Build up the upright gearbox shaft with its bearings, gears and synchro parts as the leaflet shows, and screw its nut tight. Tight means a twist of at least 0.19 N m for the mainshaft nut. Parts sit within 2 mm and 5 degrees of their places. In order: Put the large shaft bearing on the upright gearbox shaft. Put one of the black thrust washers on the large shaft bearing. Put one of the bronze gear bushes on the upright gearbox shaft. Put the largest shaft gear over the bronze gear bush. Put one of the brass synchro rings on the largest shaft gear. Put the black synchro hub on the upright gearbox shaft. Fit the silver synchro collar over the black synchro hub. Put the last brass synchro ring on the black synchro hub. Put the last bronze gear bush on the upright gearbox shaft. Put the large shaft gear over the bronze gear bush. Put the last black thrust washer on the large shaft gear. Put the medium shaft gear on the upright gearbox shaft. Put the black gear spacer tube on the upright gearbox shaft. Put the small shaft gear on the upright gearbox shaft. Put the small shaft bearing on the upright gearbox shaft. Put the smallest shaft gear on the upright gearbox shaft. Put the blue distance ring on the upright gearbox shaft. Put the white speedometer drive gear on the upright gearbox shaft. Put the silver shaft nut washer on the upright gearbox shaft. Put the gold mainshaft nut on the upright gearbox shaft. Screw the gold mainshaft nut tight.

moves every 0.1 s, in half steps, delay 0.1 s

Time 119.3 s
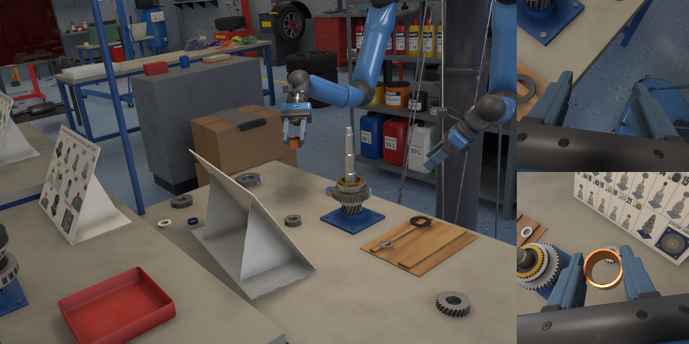C522 R514615589482564425403500523041e584603678 L613638578438573529542500591068e691611628

R572442449499478497500
R572442449499480497500
R573446452500482500500
R575450452500482500500
R574462450500484500500
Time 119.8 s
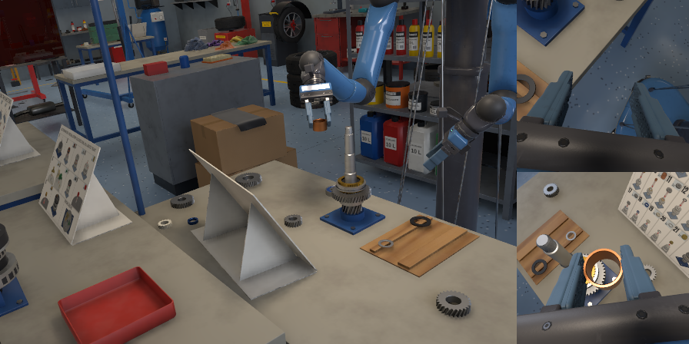C522 R536597573500565424400500500041e583600669 L613638578438573529542500591068e691611628

R569476452500488500500
R554490461498494499500
R538500474498496499500
R520502488
R505500498500500500500
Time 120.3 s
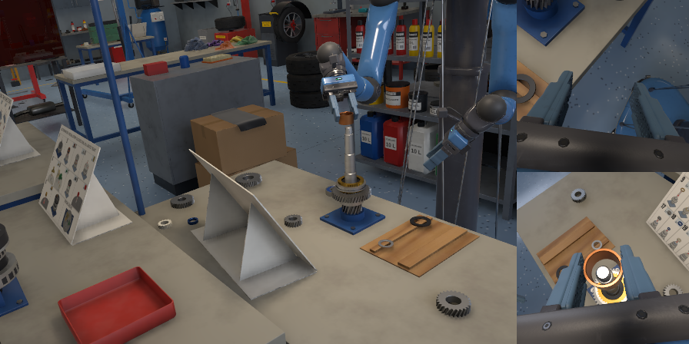C522 R552592562507564424400500491041e585598662 L613638578438573529542500591068e691611628

R499500502
hold
hold
R500506500
R500514500
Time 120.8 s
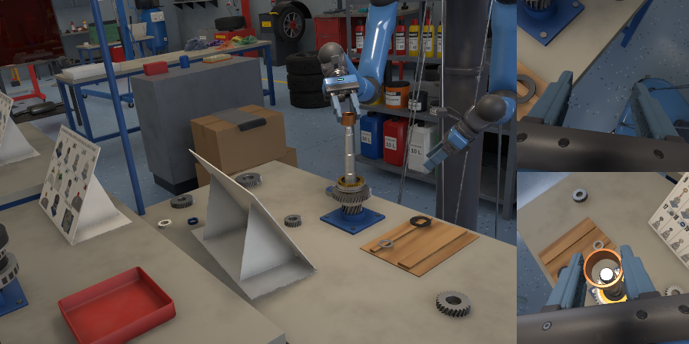C522 R552592561507564424400500491041e586598662 L613638578438573529542500591068e691611628

R500522500
R500532500
R499550502
R500566500
R502580501
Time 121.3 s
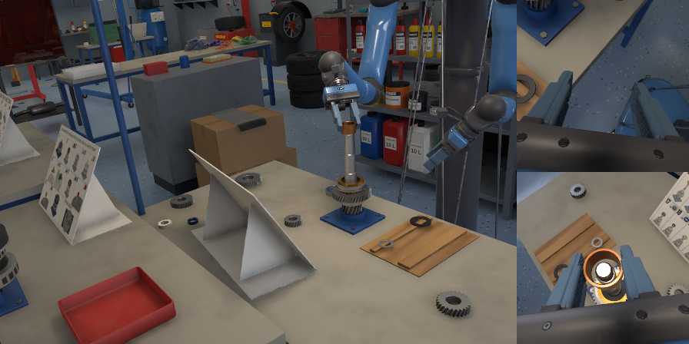C522 R552601561507564424400500491041e588600665 L613638578438573529542500591068e691611628

R502584501
R499580502
R499568502
R499550502
R502532501
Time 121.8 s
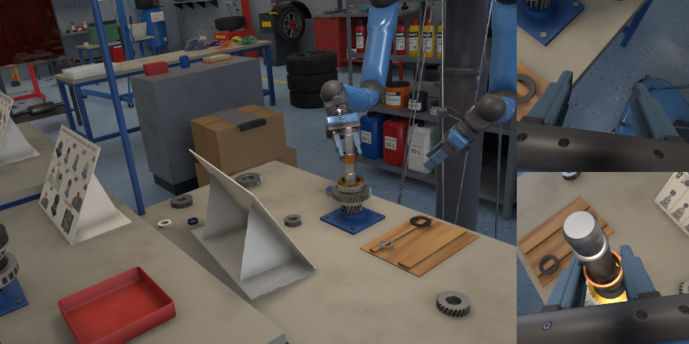C522 R552622561507564424400500491041e592603670 L613638578438573529542500591068e691611628

R502516501
hold
hold
hold
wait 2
R500496500
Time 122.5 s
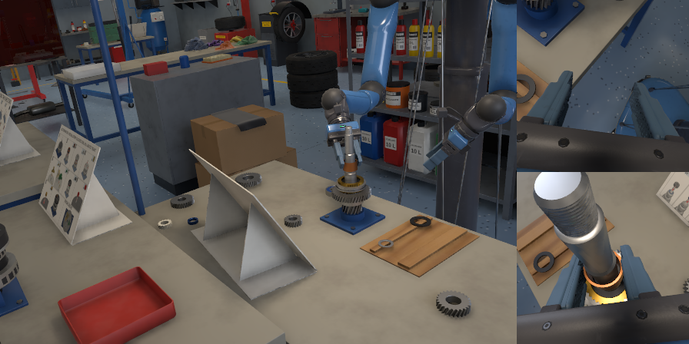C522 R553627561507564424400500491041e592604671 L613638578438573529542500591068e691611628

hold
hold
hold
R499506502
R499512502
R500516500
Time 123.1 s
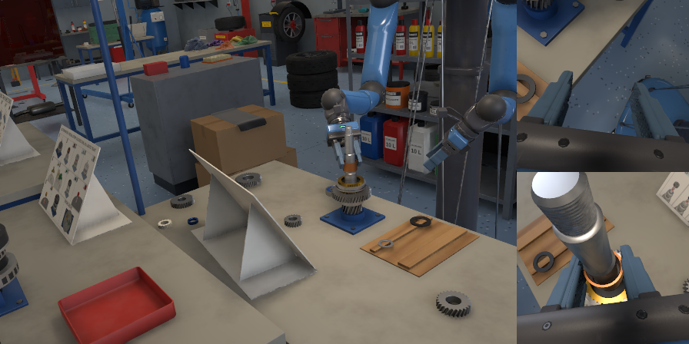C522 R552628561507564424400500491041e592604671 L613638578438573529542500591068e691611628

R500516500
R500520500
R500530500
R500530500
R499524502
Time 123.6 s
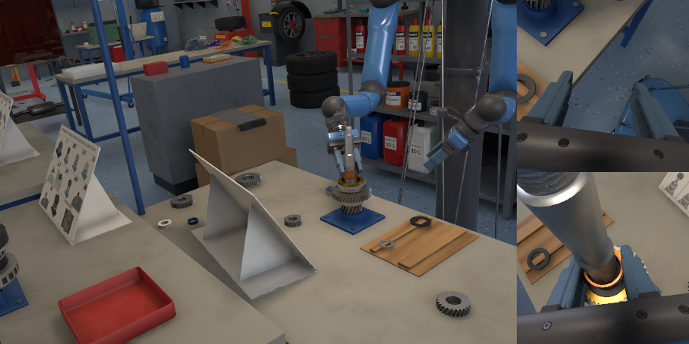C522 R553634561507564424400500491041e593604672 L613638578438573529542500591068e691611628

R499514502
hold
hold
R500500500500500500516
hold
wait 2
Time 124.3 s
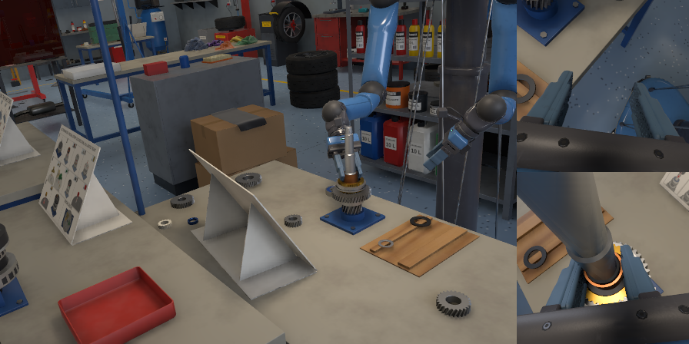C522 R552637561507564424400500491041e593604672 L613638578438573529542500591068e691611628

hold
hold
hold
hold
R499492513
R498484527
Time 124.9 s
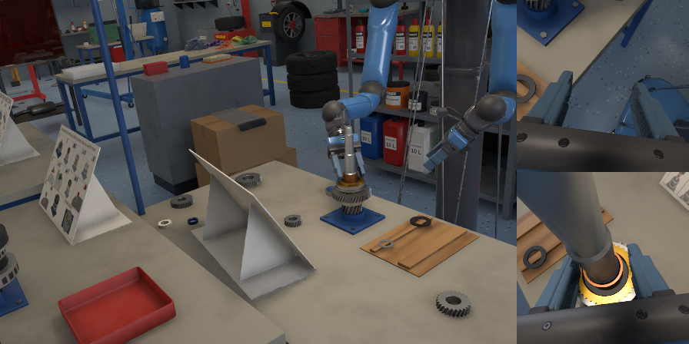C522 R552636561507564424400500491057e593604672 L613638578438573529542500591068e691611628

R495476539
R496472548
R499476556502494501500
R504482560504486501511
R510492556506480500500
